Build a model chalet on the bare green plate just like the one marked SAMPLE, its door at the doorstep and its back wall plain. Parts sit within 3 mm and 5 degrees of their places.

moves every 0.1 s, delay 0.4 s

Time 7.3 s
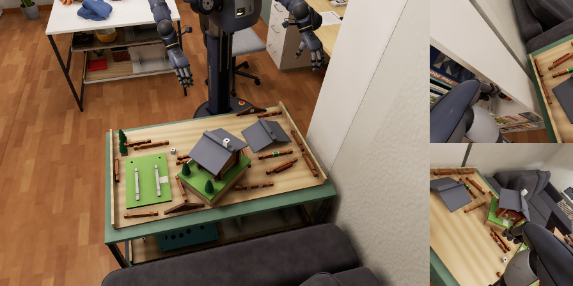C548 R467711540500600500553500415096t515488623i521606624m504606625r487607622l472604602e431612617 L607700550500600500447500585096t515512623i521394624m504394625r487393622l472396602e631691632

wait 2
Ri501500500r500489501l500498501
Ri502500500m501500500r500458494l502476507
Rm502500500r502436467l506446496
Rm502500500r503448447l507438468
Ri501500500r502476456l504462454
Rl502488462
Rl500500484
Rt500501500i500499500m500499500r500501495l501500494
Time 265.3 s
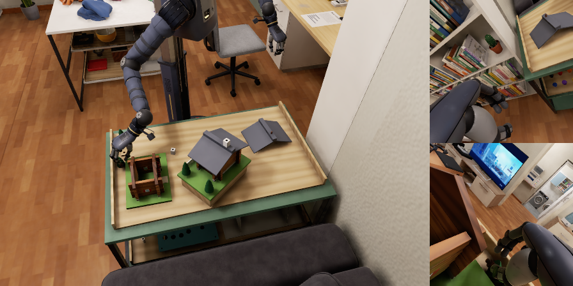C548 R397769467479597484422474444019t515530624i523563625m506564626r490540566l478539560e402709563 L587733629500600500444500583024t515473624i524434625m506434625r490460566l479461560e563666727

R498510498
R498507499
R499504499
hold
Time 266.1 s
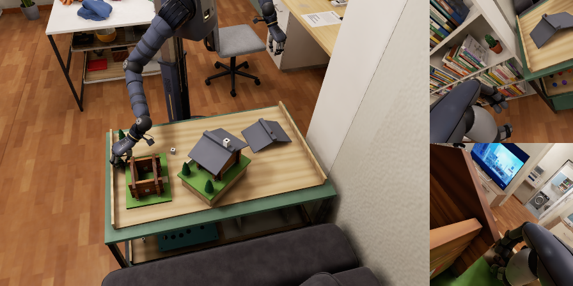C548 R395777465480596483422473444019t515530624i523564625m506564626r490540566l478539560e405711562 L587733629500600500444500583024t515473624i524434625m506434625r490460566l479461560e563666727

Rt500504500i500496500m500496500
Rt500500499m501500500
Rt500505498i500499499m500498498r500500499l501500499
Rt501511496i499497498m500495497r500500497l501500497
Rt501515496i499496498m499493497
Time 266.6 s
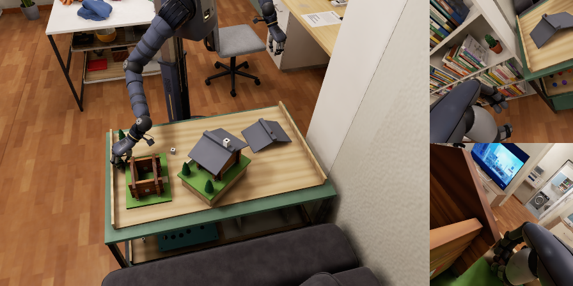C548 R395777465479596483422473444012t515533624i523561625m506559625r490540566l478539560e405711562 L587733629500600500444500583024t515473624i524434625m506434625r490460566l479461560e563666727

Rt501513496r500500497l501500497
Ri499495498r500500497l500500497
Rt500503499i500499500m500497499
Rt500496502i501502501m500501500r500500497l500500498
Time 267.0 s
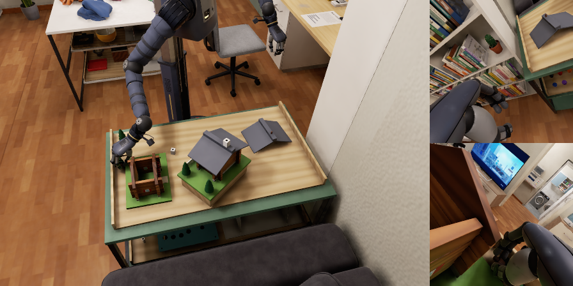C548 R395777465480596483422473444010t515534624i523559625m506559625r490541565l479539559e405711562 L587733629500600500444500583024t515473624i524434625m506434625r490460566l479461560e563666727

Rt500495502r500500497l500501498
Rr499501498
Rt499500500i500499500m500499500
Rt500502499i499498500m500498500r500501499l500501499
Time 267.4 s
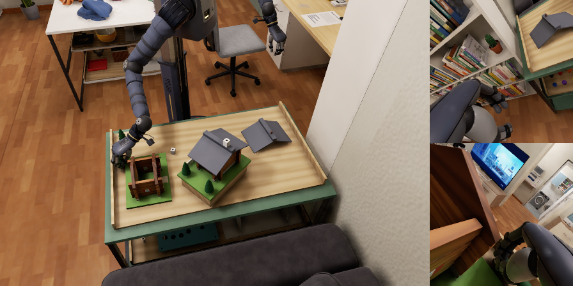C548 R395777465479596483422473444000t516545621i523555623m506555624r491540561l479539555e405711562 L587733629500600500444500583024t515473624i524434625m506434625r490460566l479461560e563666727

Rr500501498l500501498
Rt500501500r500501499l500500499
Rr500501501l500500501
Rt500499501i501501500m500499500r500500501
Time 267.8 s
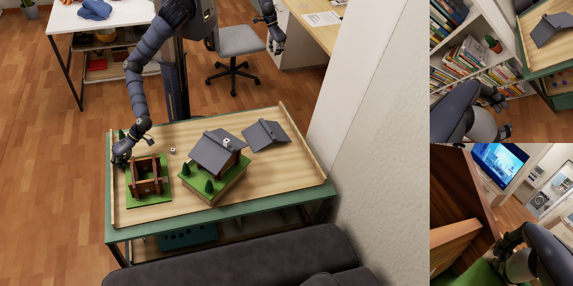C548 R395777465479596483422473444001t516540623i524557624m506556624r490541559l479540553e405711562 L587733629500600500444500583024t515473624i524434625m506434625r490460566l479461560e563666727

Rt500496501i501503500m500502500r500500502l500500502
Rt500491502i501507501m500506501r500500504l500500503
Rt499489502i500508501m500508501r500500504l501498505
Ri500506501r500499503
Rr500500502
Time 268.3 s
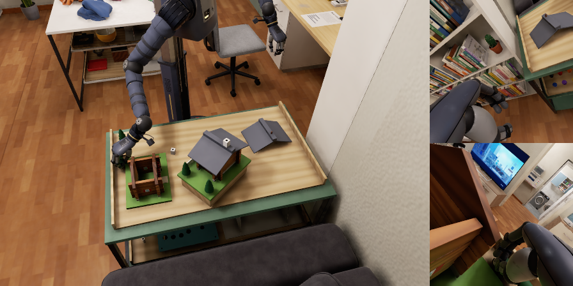C548 R395777465479596483422473444000t516541623i523555624m506555624r490542558l478541553e405711562 L587733629500600500444500583024t515473624i524434625m506434625r490460566l479461560e563666727

Rt500498500r500500502l500500502
Rr500500502
hold
Rr500499501
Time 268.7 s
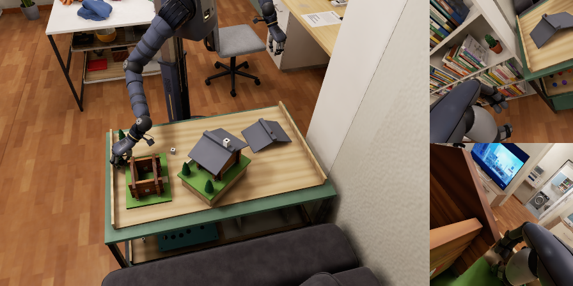C548 R395777465479596483422473444017t515531624i523564625m506563625r490541563l479539558e405711562 L587733629500600500444500583024t515473624i524434625m506434625r490460566l479461560e563666727

Rr500499501
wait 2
R499500504499500497500
R497499508498500494500
R496500509
R497502507
R498503504
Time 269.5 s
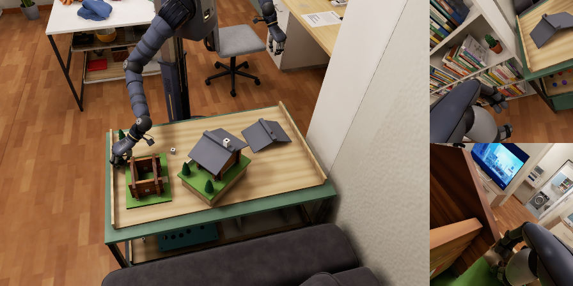C548 R395777465480596483422473444018t515530624i523564625m506563625r490540566l479539559e405711562 L587733629500600500444500583024t515473624i524434625m506434625r490460566l479461560e563666727

R499503502
hold
hold
hold
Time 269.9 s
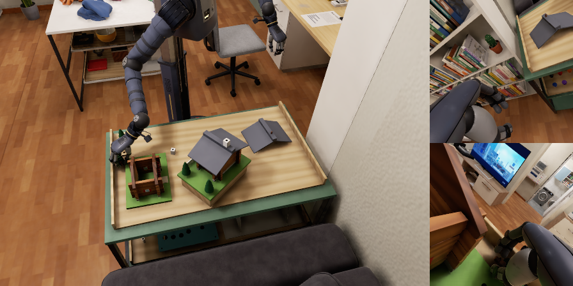C548 R394777468485597481420477444019t515530624i523564625m506563625r490540566l479539559e404710566 L587733629500600500444500583024t515473624i524434625m506434625r490460566l479461560e563666727

R498501500502499498500t498498500
R498499500504498496500t498497501
R497500500504497495500t497497501e490489496
R498501500503497496500t499499500i500499500
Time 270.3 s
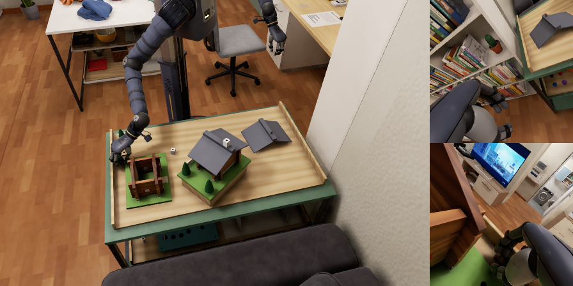C548 R394777469485597481420477444018t516531624i523564625m506563625r490540566l479539559e404710567 L587733629500600500444500583024t515473624i524434625m506434625r490460566l479461560e563666727

R499502500t501506499i500497500m500499500r500500499l500500499
R499503500t501503500i500498500m500501501r500500501l501500500
Rt501502500
Rr500500501l500500501
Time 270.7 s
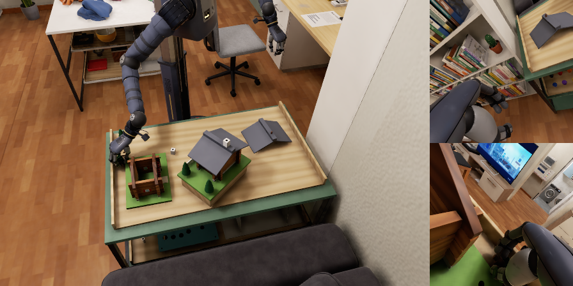C548 R394777469491598485421484441019t514528625i524564625m506561625r490540566l479539559e401708566 L587733629500600500444500583024t515473624i524434625m506434625r490460566l479461560e563666727

Rt500499500
Rt500501500i500499500m500501501
Rt501505498i500497499m500498499r500500498l500500499
Rt501507498i500496499r500500497l501500497
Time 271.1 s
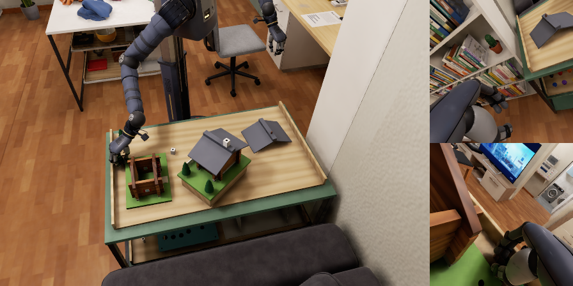C548 R394777469492599486422485440014t515532624i523562626m506561625r490540566l479539559e401707566 L587733629500600500444500583024t515473624i524434625m506434625r490460566l479461560e563666727

Rt501507498m500497499
Rt500506499r500500497l501500497
Rr500500497l500500498
Rt500504499m500499499l500500498
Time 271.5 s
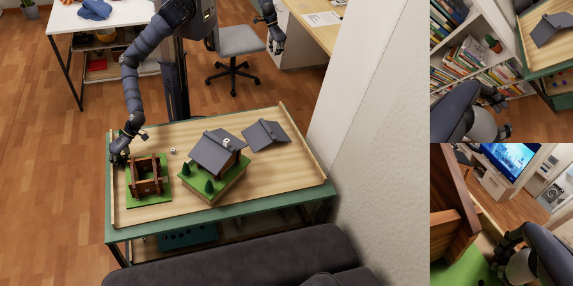C548 R394777469492599486422485440012t515533624i524561625m506560625r490540565l478539559e401707566 L587733629500600500444500583024t515473624i524434625m506434625r490460566l479461560e563666727

Rt500505499m500498499r500500497l500500498
Ri499497499l500501498
Rr500501498l500501498
Rr499501498
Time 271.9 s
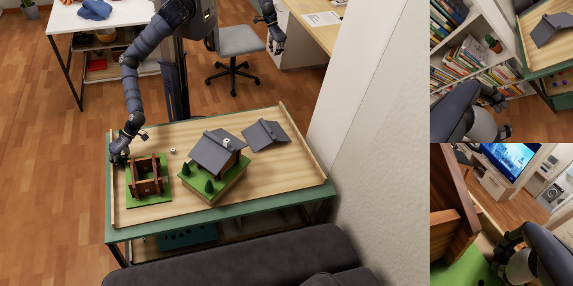C548 R394777469492599486422485440011t515534624i524560625m506560625r490540562l479539556e401707566 L587733629500600500444500583024t515473624i524434625m506434625r490460566l479461560e563666727

R499500499
R499499499
R500496500m500499500r500501499l500501499
R500493500t500504499i500498500r500501500
R500491500r500501501l500500501
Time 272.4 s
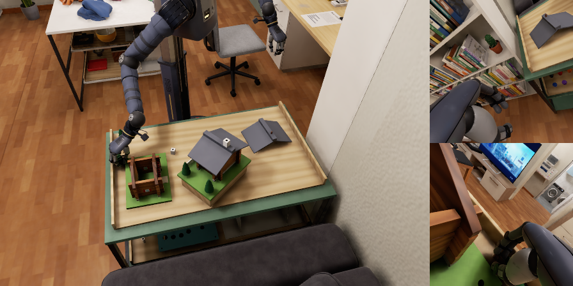C548 R394777469492599486421485440011t515534624i523560625m506560625r490541558l479540553e401707566 L587733629500600500444500583024t515473624i524434625m506434625r490460566l479461560e563666727

R500490500
R500489500t501505499i500497499m500497499r500500501
R500488500
R500489500
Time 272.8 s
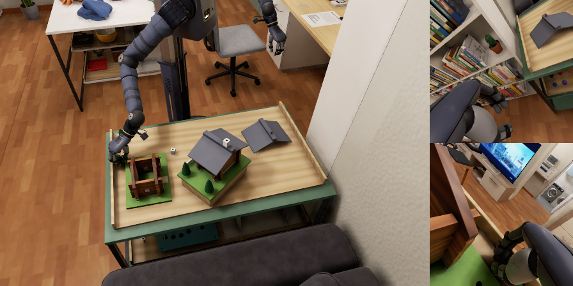C548 R394775469492599486421485440011t515534624i524560625m506560625r490542558l478541552e400706566 L587733628500600500444500583024t515473624i524434625m506434625r490460566l479461560e563666727

R501491500
R500495500
R500498500
hold
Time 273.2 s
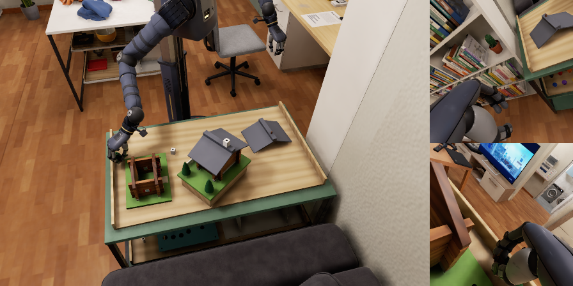C548 R394771469492599486421485440011t515534624i524560625m507560625r490542559l478541554e399704567 L587733628500600500444500583024t515473624i524434625m506434625r490460566l479461560e563666727

hold
R505497504500501500500
R513495509500503500500e501502504
R526498518501508501500e509510507
R537503526501512501500e521521509
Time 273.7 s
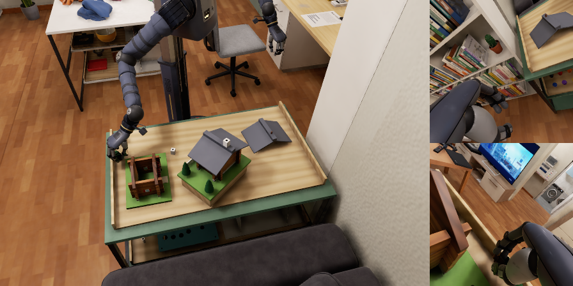C548 R394769469492599486421485440011t515534624i524560625m507560625r490542559l478541554e398704567 L587733628500600500444500583024t515473624i524434625m506434625r490460566l479461560e563666727

R546508531500516500500e521520504
R550511535500518500500t501507498e514513495
R544511533500516500500i499497499m499496499e511510493
R535509527500513499500t501508498r500500499l501500499e510509493
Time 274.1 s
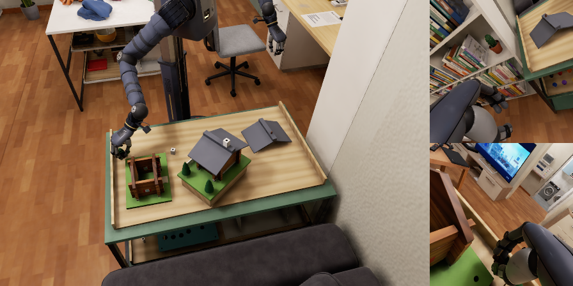C548 R398767472491599486420485443011t515534624i524560625m507560625r490542559l478541554e399706569 L587733628500600500444500583024t515473624i524434625m506434625r490460566l479461560e563666727

R525507520500509499500i499496499e509507496
R517505513500505500500r500501498e508506499
R509503507t501506498i500497499m500497498r500501499
Rt501505499m500498499
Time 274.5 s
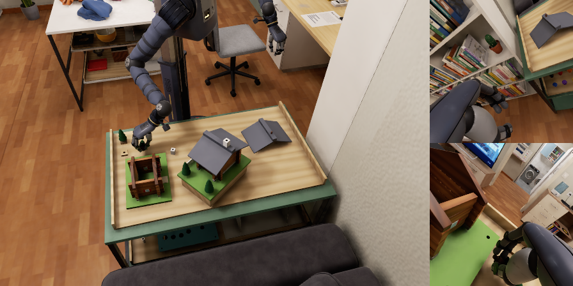C548 R419771487487599489408484465011t515534624i524560625m507560625r490542559l478541554e407712569 L587733629500600500444500583024t515473624i524434625m506434625r490460566l479461560e563666727

Rr500500501l500500501
Rr500499501
R500501500t501506498r500499501
R500504500e499499498
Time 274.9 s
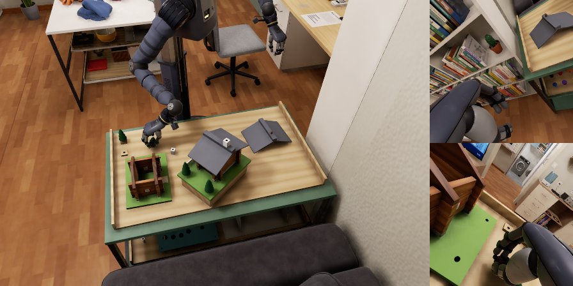C548 R427773494487599489405484474010t515534624i524560625m506559625r490542558l479541553e410715569 L587733629500600500444500583024t515473624i524434625m506434625r490460566l479461560e563666727

R500507501e497498495
R499507500
R500507500
R500505500
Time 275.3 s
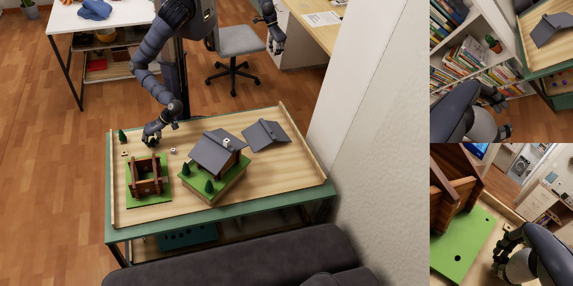C548 R427774494487599489405485474011t515534625i524559625m506559625r490542559l478541553e410715569 L587733628500600500444500583024t515473624i524434625m506434625r490460566l479461560e563666727

R500504500t500504499i499498500
Rt500501500i500499500m500499500
Rt500499500i500501500m500501500
Rt500498500i500502500m500502500
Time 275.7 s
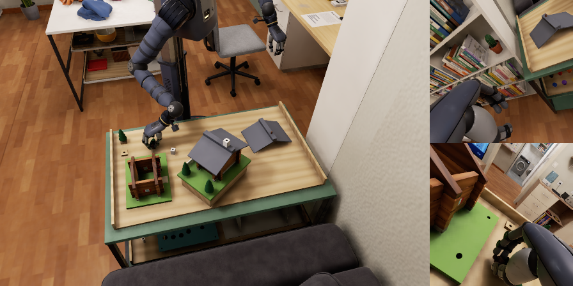C548 R427777494487599489405484474011t515534624i524560625m506559625r490541559l478541554e409715567 L587733628500600500444500583024t515473624i524434625m506434625r490460566l479461560e563666727

Rt500497500i500504500m500504500
Rt500496500i500504500m500504500
Rm500504500
Rr500500502l500499502
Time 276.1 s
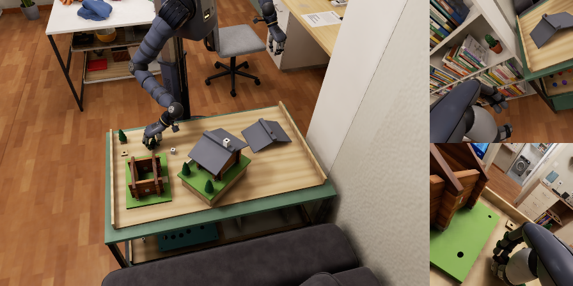C548 R427777493487599489405484474012t515533624i524560626m506560625r490541559l478541554e410715567 L587733629500600500444500583024t515473624i524434625m506434625r490460566l479461560e563666727

Rr500500503l501498503
Rr500500504
R500499500t500496500i500504500m500503500l501499503
R500495500t500489500i500510500m500510500r500500502l500500502
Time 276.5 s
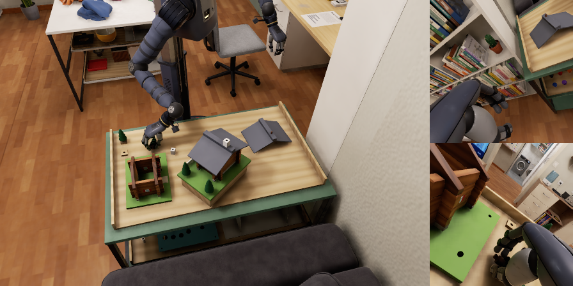C548 R427778494487599490405485474020t515529624i524564626m506564625r490541559l478541554e410715567 L587733629500600500444500583024t515473624i524434625m506434625r490460566l479461560e563666727

R500490500t500490500r500500502
R500485500l500500501
R500484500l500500501
R500490500r500499501l500500501
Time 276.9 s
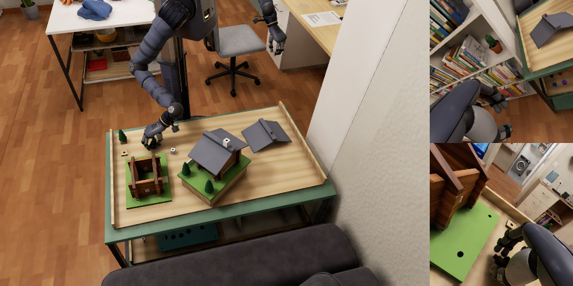C548 R427778494487599490405485474022t515529624i524565626m506566625r490541562l479539557e410715567 L587733629500600500444500583024t515473624i524434625m506434625r490460566l479461560e563666727

hold
Rr500499501
R500500500
R499499501499500499500
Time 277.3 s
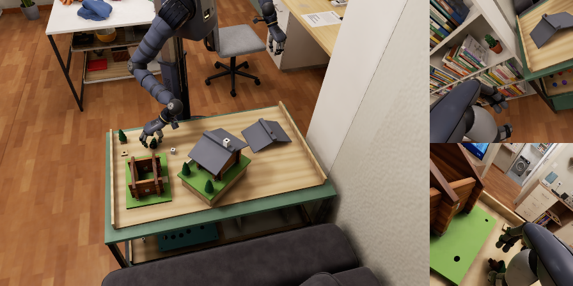C548 R427772494487599489405485474042t515519624i524575626m506575625r490541565l479539559e408714568 L587733629500600500444500583024t515473624i524434625m506434625r490460566l479461560e563666727

R497495503495502497500e494494508
R495492505490503493500e486487513
R494492507485504489500e483483523
R494495510480506486500e489485537
R497499512475507487500e501490546
